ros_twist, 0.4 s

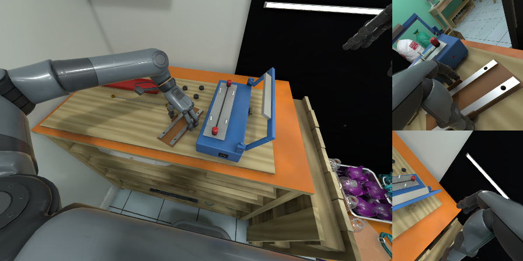R 522 -303 320, 0 0 -100, 97 26 0, 96, tips 17 -13 122, 29 106 123, 6 107 125, -18 107 121. L 491 146 33, 0 0 -100, 37 93 0, 85, tips 16 4 124, 28 -97 125, 6 -98 125, -13 -40 64. Base. Camera 123 14 481, 59 12 -80, 19 -98 0

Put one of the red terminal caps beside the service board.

right_twist: {linear: {x: 0.000, y: 0.000, z: 0.000}, angular: {x: 0.00, y: 0.00, z: 0.00}}
right_gripper: {position: 0.096}
right_thumb: {thumb_x: 0.000, thumb_y: 0.000, thumb_z: 0.000}
right_index: {index_x: 0.000, index_y: 0.000, index_z: 0.000}
right_middle: {middle_x: 0.000, middle_y: 0.000, middle_z: 0.000}
right_ring: {ring_x: 0.000, ring_y: 0.000, ring_z: 0.000}
left_twist: {linear: {x: -0.001, y: 0.000, z: 0.061}, angular: {x: 0.00, y: 0.00, z: 0.00}}
left_gripper: {position: 0.086}
left_thumb: {thumb_x: 0.000, thumb_y: 0.003, thumb_z: 0.000}
left_index: {index_x: 0.000, index_y: 0.000, index_z: 0.000}
left_middle: {middle_x: 0.000, middle_y: 0.000, middle_z: 0.000}
left_ring: {ring_x: 0.000, ring_y: 0.000, ring_z: 0.000}
cmd_vel: {linear: {x: 0.000, y: 0.000}, angular: {z: 0.000}}
